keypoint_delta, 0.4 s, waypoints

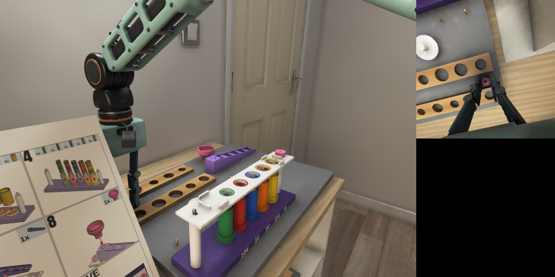R -187 297 460, 0 100 0, -66 0 -75, 23. Base. Camera 345, 0 32 95, 100 1 0

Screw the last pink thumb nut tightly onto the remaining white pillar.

R517416484488501500511500498 B500500500
